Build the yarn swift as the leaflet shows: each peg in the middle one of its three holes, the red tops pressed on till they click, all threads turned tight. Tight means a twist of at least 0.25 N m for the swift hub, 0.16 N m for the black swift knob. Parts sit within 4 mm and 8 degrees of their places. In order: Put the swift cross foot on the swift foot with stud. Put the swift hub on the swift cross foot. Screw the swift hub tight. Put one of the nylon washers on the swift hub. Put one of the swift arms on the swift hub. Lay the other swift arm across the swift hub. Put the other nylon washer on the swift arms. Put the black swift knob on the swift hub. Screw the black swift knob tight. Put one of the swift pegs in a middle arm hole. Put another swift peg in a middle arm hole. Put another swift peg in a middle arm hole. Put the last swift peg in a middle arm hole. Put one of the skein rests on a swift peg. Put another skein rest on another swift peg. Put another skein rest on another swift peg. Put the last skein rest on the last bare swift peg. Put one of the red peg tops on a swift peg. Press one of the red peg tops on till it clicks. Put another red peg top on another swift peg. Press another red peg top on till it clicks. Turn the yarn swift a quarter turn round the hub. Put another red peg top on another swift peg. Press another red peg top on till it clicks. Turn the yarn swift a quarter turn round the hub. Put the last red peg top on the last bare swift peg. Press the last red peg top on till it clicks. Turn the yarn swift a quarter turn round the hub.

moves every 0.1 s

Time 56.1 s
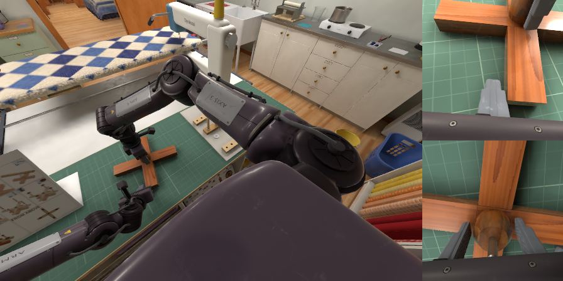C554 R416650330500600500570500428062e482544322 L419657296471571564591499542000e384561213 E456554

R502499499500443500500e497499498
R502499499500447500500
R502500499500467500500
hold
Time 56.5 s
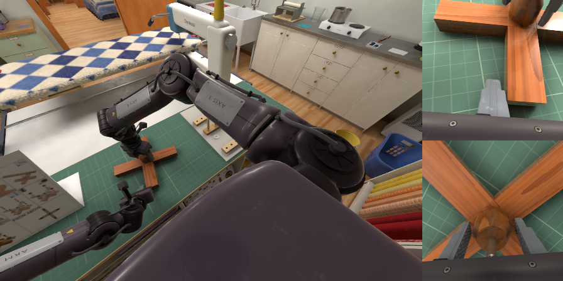C554 R416651329500600501598500482062e482543322 L419658296471571564591500542000e384562214 E456554

hold
hold
R501499500500500500460
R501499500500500500460
R502499499500500500460
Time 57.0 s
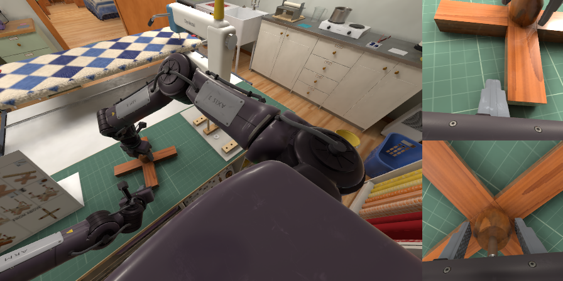C554 R416651329500600501598500482061e481543322 L419658296471571564591500542000e384562214 E456554

hold
R501499500500500500460
R501499500500500500490
R501500500500504500490
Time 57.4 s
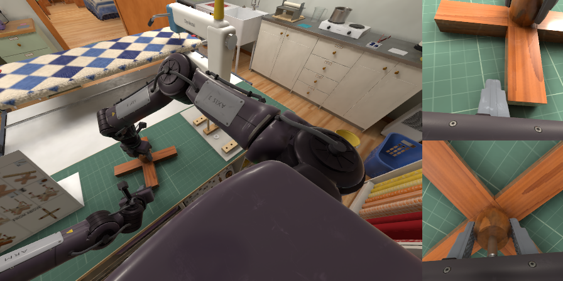C554 R416651329500600500598500481048e481543322 L419658296471571564591500542000e384562214 E456554

R501500500500524500490
R501501500500545500500
R501502500500554500500
R501502500500555501500
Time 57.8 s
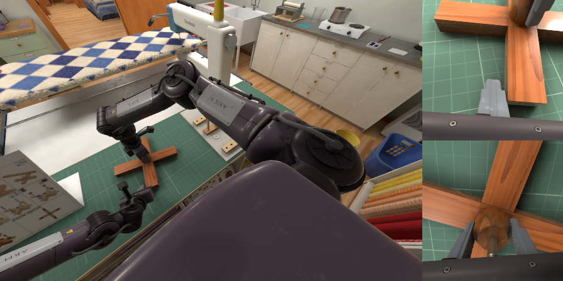C554 R416651330500600500566500425048e482547323 L419658296471571564591500542000e384562214 E456554

R501502500500556501500
R502502500500556501500
R502501499500556501500
R502501499500556501500
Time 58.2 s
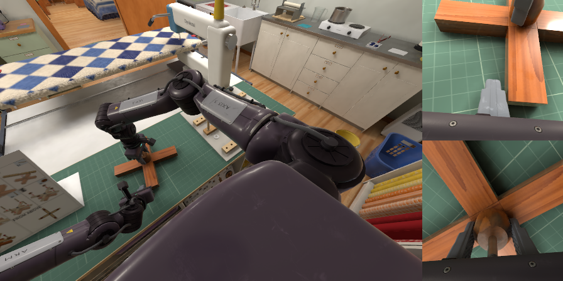C554 R416651329500600500488500401048e485553324 L419658296471571564591500542000e384562214 E456554

R501501499500556501500
R502501499501556500500e499509497
R502501499501556500500e499504497
R501502499501556501500e498503498
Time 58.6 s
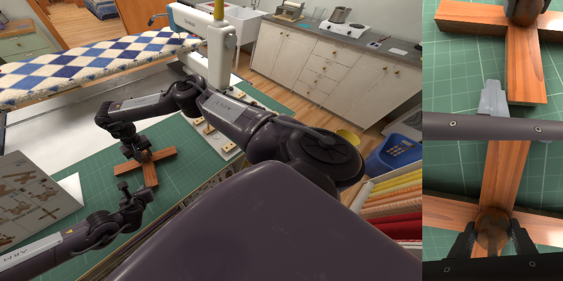C554 R416651330500600500417500444048e486557325 L419658296471571564591500542000e384562214 E456554

R501502499501556500500e498502496
R501501499500556500500e497501496
R501501499500556500500e497502496
R501502499500555500500e497502496
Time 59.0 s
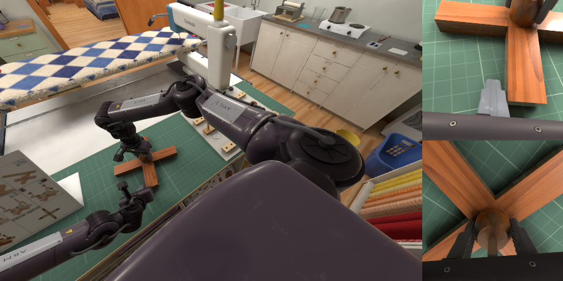C554 R416651330500600501403500525048e485557325 L419658296471571564591500542000e384562214 E456554

R501502499500555500500e498501496
R501502499500556500500e497502496
R501501499500556500500e496503496
R501501499501556500500e497501496
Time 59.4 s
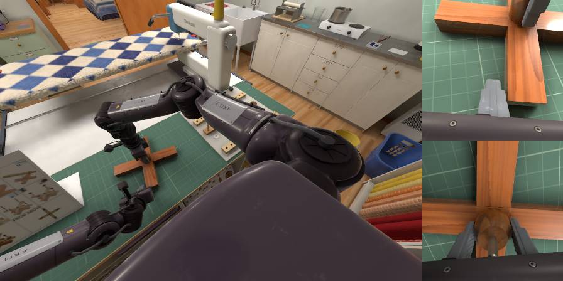C554 R416652330501600500454500589048e485557325 L419658296471571564591500542000e384562214 E456554

R501501499501556500500e496501496
R501501499501556500500e496503496
R501501499501555501500e499502499
R501501499501555501500e499503499
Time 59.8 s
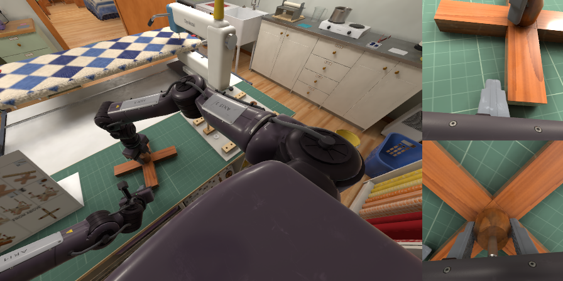C554 R416651329500600500536500593048e485557325 L419658296471571564591500542000e384561214 E456554

R501501500501556500500e496503496
R501500500501553500500
R501500500501532500500
R501500500501511500500
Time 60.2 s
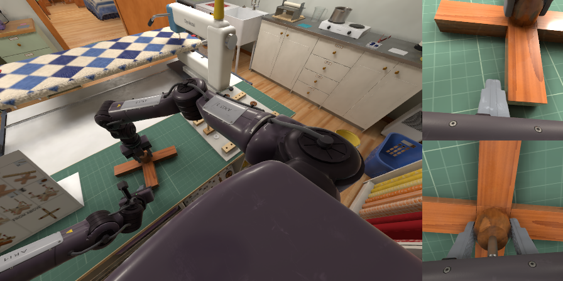C554 R416652329500600500583500556048e486559325 L419658296471571564591500542000e384562214 E456554

hold
hold
R501500500501500500514
hold
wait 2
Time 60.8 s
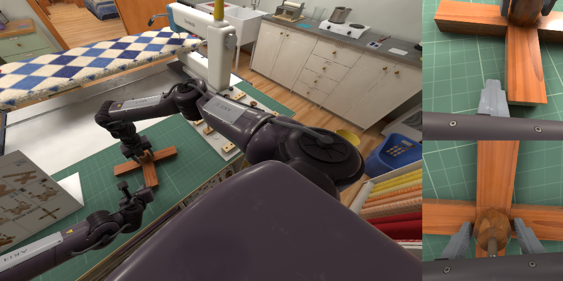C554 R416652330500600500583500555062e486559324 L419658296471571564591500542000e384562214 E456554

hold
R502498498
R502498499500496500500
R502499499500476500500
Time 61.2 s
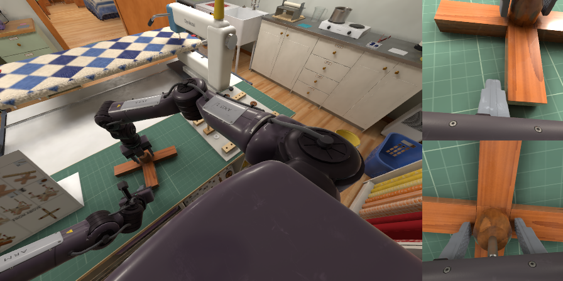C554 R416652330501600500579499561062e486559325 L419658296471571564591500542000e384562214 E456554

R501499499500455500500e495490497
R501499499500446500500
R501499500500445500500
R502499499500445500500
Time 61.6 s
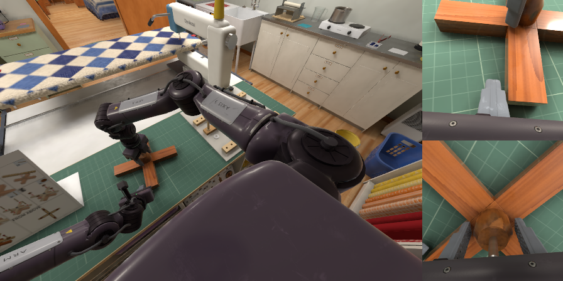C554 R416651329500600501510499599062e485554324 L419658296471571564591500542000e384561214 E456554

R502499500500445500500e492487496
R502499500500445500500
R501499500500445500500
R501499499500444500500
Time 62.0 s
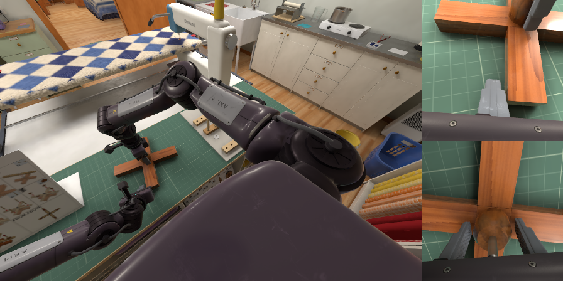C554 R416652329500600500432500573062e483548323 L419658296471571564591500542000e384562214 E456554

R501499499500444500500
R502499499500445500500e497498497
R502499499500445500500e498502499
R502500500500445500500e498503499
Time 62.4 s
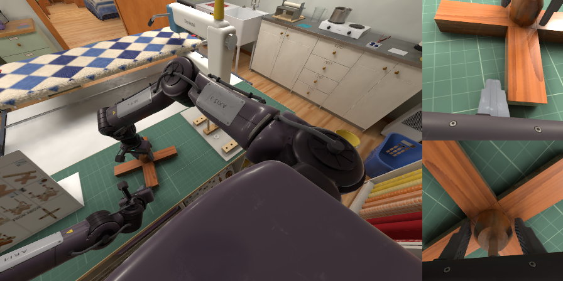C554 R416652329500600500400500498062e482545323 L419658296471571564591500542000e384562214 E456554

R501499500501445500500e498503498
R501499499500445500500e497502499
R502499499500445500500e498500499
R502499500500445500500e498501498
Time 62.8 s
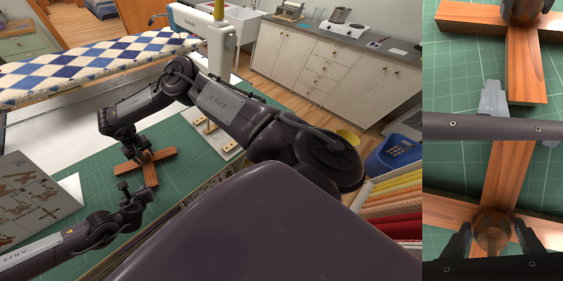C554 R416652329500600501435500424062e482545323 L419658296471571564591500542000e384562214 E456554

R501499500500444500500e498504498
R501500499500444500500e498505499
R501500500500445500500e497503499
R502499500500445500500e498502498
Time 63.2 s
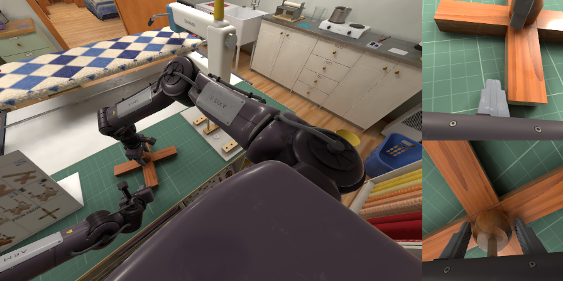C554 R416652329500600500514500401062e482545323 L419658296471571564591500542000e384562214 E456554

R501498499500445500500e497501497 Le501501501
R502499499500444500500e497501497
R502500499500444499500e497502497 Le500502499
R501499500500445500500
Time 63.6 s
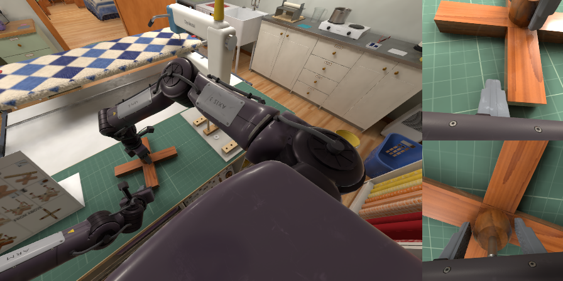C554 R416652329500600500583500445062e482545322 L419659296471571564591500542000e384561214 E456554

R501500499500448500500
R501497500500468500500
hold
R501499500500499500500
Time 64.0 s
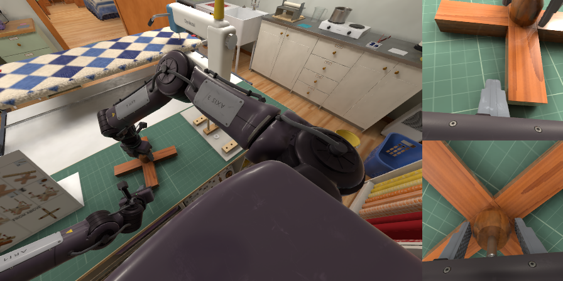C554 R416651329500600500598500481062e481541321 L419658296471571564591500542000e384561214 E456554

L501500500
R502500499500500500460
R502500499500500500460
R501499499500500500460
